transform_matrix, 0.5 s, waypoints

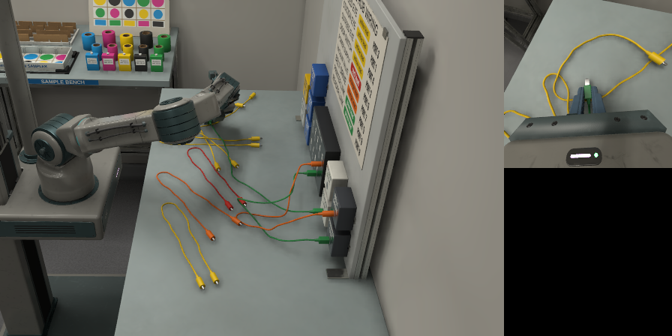R 449 309 19, -23 53 -82, 92 39 -1, 13. Base. Camera 495 -1257 968, 5 81 -59, 100 -3 4
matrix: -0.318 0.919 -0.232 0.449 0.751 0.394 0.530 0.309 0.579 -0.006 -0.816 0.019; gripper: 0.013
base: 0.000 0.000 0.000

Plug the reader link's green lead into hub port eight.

matrix: -0.172 0.985 0.001 0.462 0.845 0.147 0.515 0.284 0.507 0.089 -0.857 0.154; gripper: 0.000
